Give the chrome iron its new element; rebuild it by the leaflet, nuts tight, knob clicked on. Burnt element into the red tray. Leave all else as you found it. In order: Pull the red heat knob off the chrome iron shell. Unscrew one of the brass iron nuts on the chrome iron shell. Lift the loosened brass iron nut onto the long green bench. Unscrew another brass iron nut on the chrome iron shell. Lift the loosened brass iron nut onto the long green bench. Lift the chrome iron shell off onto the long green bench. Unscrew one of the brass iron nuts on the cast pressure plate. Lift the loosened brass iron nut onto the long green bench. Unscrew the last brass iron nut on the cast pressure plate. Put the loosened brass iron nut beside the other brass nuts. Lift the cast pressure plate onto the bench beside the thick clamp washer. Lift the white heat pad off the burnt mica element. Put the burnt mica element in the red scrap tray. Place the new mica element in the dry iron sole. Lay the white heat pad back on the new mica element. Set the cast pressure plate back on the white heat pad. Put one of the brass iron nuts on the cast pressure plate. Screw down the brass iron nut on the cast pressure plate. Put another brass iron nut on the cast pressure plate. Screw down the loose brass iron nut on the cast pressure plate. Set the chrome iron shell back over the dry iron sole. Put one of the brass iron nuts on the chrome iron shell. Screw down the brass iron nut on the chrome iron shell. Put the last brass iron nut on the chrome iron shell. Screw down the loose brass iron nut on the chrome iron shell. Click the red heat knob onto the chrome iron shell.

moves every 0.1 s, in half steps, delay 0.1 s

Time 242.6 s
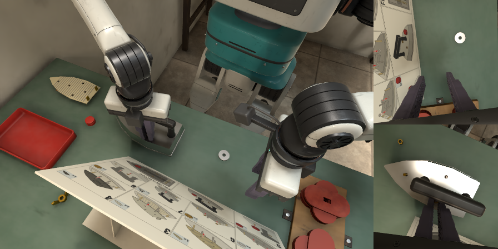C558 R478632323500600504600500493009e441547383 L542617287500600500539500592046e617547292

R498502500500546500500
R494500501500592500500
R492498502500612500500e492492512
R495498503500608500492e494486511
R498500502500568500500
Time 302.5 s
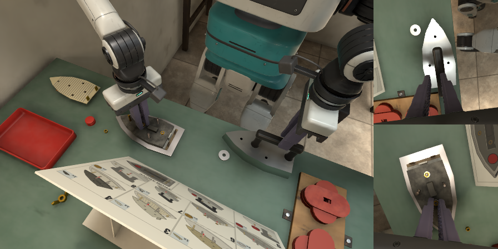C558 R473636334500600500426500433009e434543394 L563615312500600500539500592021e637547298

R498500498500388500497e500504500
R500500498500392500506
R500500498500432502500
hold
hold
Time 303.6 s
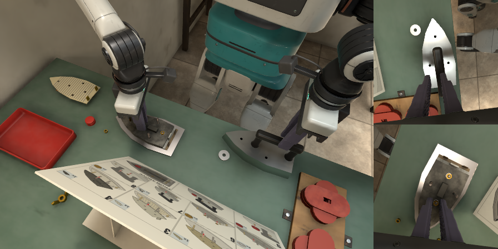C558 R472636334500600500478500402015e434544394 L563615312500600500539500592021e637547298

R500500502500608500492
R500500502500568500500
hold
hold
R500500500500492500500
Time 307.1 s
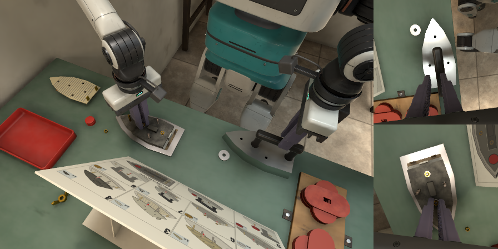C558 R472636334500600500430500429009e434543394 L563615312500600500539500592021e637547298

R500500498500388500497e500502500
R500500498500392500506
R500500498500432500500
R500500500500486500500
R500500502500546500500
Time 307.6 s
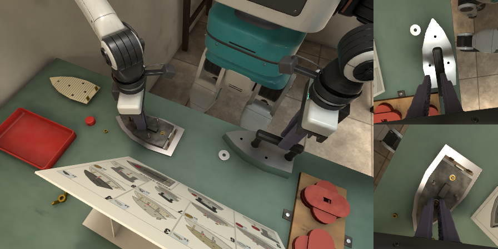C558 R472636334500600500502500400015e434545394 L563615312500600500539500592021e637547298

R500500502500592500500
R500500502500612500500e502490500
R502500502500608500492
R502500500500568500500
R500500500500524500500
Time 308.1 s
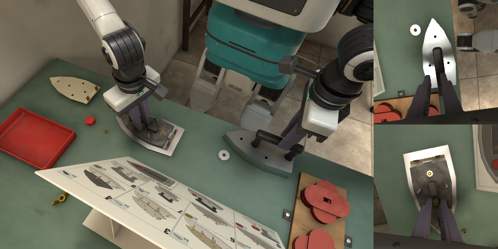C558 R473636334500600500428500431015e434543394 L563615312500600500539500592021e637547298

hold
hold
hold
R500500500500492500497
R498500500500450500497
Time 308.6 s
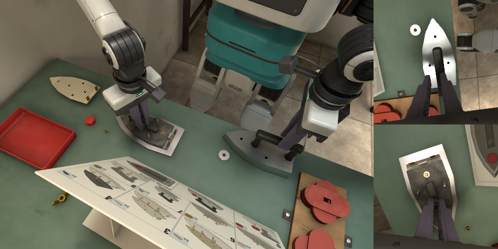C558 R473636334500600500425500434009e434543394 L563615312500600500539500592021e637547298

R498500498500406500497e498500502
R498500498500388500497
R500500498500392500506
R500500498500434500500
R500500500500486500500
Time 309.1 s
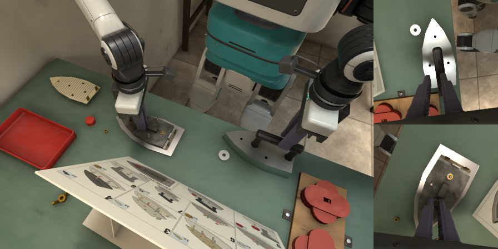C558 R472636334500600500499500400010e434545394 L563615312500600500539500592021e637547298

R500500502500546500500
R500500502500592500500e502490500
R500500502500612500500
R502500502500608500492
R502500500500568500500
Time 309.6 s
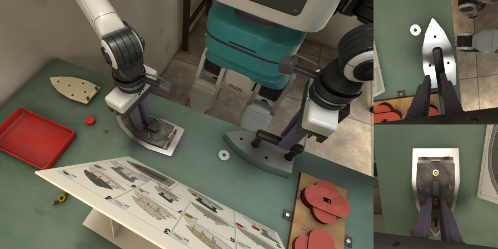C558 R472636334500600500439500421015e434543394 L563615312500600500539500592021e637547298

hold
R500500500
R500500500500500500500
hold
R500500500500492500500
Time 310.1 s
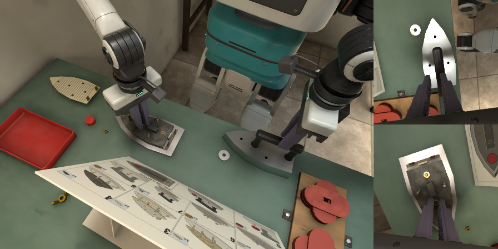C558 R473636334500600500425500434010e434543394 L563615312500600500539500592021e637547298

R498498500500450500496
R498498498500406500500e498502502
R500496498500388500500
R500494498500392500504
R500494498500432500500
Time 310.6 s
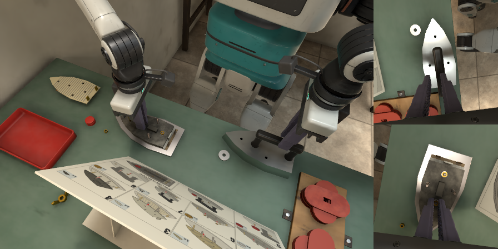C558 R472636334500600500484500401009e434544394 L563615312500600500539500592021e637547298

R500494500
hold
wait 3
R500498500
R500500500500500500510
R500500500500500500506
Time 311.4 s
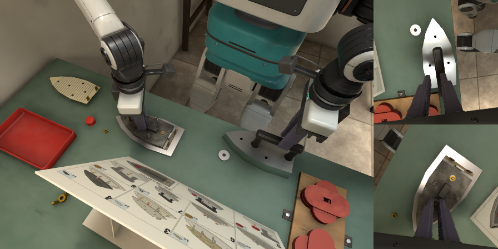C558 R472636334500600500503500400009e434545394 L563615312500600500539500592021e637547298

R500500500500508500500
R500500502500550500500e502492500
R500500502500592500500
R500502502500612500500
R500502502500608500492e503490497
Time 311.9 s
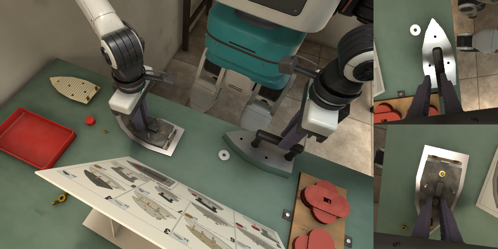C558 R472636334500600500457500410015e434544394 L563615312500600500539500592021e637547298

R500500502500568500500
hold
hold
R500500500500492500500
R500498498500450500490
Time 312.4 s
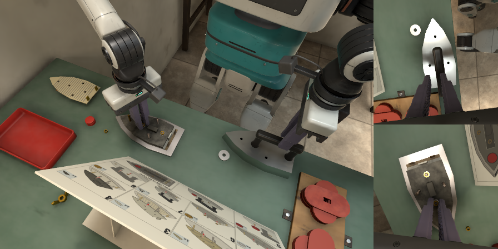C558 R473636334500600500425500434011e434543394 L563615312500600500539500592021e637547298

R500496498500406500500
R500496498500388500500
R500494498500392500500e500500500
R500494498500432500500
hold
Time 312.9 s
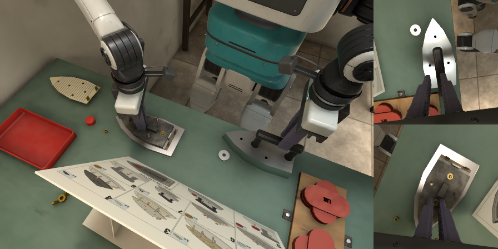C558 R472636334501600500499500400010e434545394 L563615312500600500539500592021e637547298

R500494500
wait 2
R500496500
R500500500500500500510
R500500500500500500505
R500500500500508500500
R500500502500550500500
R500500502500592500500
